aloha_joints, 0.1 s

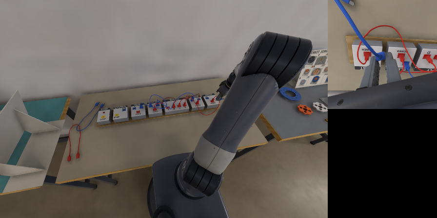R joints 41 37 85 11 55 111, 447 -289 197, 15 7 -99, -37 93 1, 15. Torso joints 574. Base. Head -10 54. Camera 13 140 770, 58 -10 -81, -18 -98 0
[0.712, 0.641, 1.479, 0.187, 0.956, 1.945, 0.13, 0.574, 0.000, 0.000, 0.000, -0.176, 0.943]

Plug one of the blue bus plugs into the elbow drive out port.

[0.590, 0.704, 1.350, 0.028, 1.074, 2.245, 0.00, 0.574, 0.000, 0.000, 0.000, -0.174, 0.943]
